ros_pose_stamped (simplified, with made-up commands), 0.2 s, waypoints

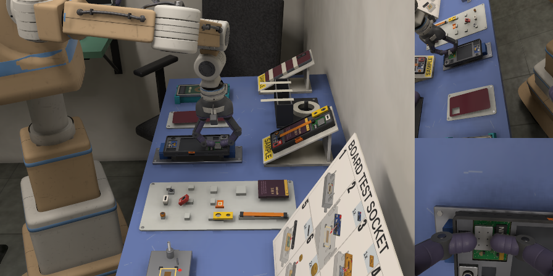R 389 -303 41, 3 0 -100, -91 40 -2, 11, tips 0 -15 130, 0 13 131. L 297 66 301, -10 -74 -67, -83 43 -35, 126, tips 0 75 146, 0 -74 147. Base. Camera -22 -1456 800, 27 81 -51, 93 -35 -6
right_pose: {position: {x: 0.3891, y: -0.3034, z: 0.0414}, orientation: {x: -0.546, y: 0.838, z: -0.008, w: 0.011}}
right_gripper: {position: 0.0114}
right_thumb: {thumb_x: 0.0000, thumb_y: -0.0146, thumb_z: 0.1301}
right_index: {index_x: 0.0000, index_y: 0.0134, index_z: 0.1305}
left_pose: {position: {x: 0.2969, y: 0.0662, z: 0.3014}, orientation: {x: 0.418, y: -0.812, z: 0.334, w: 0.233}}
left_gripper: {position: 0.1261}
left_thumb: {thumb_x: 0.0000, thumb_y: 0.0746, thumb_z: 0.1460}
left_index: {index_x: 0.0000, index_y: -0.0741, index_z: 0.1465}
base: {forward: 0.0000, left: 0.0000, turn_left: 0.000}

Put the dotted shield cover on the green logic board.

right_pose: {position: {x: 0.3892, y: -0.3034, z: 0.0413}, orientation: {x: -0.546, y: 0.838, z: -0.008, w: 0.011}}
right_gripper: {position: 0.0178}
right_thumb: {thumb_x: 0.0000, thumb_y: -0.0174, thumb_z: 0.1302}
right_index: {index_x: 0.0000, index_y: 0.0174, index_z: 0.1305}
left_pose: {position: {x: 0.2969, y: 0.0661, z: 0.3014}, orientation: {x: 0.417, y: -0.812, z: 0.335, w: 0.233}}
base: {forward: -0.0001, left: -0.0001, turn_left: 0.000}
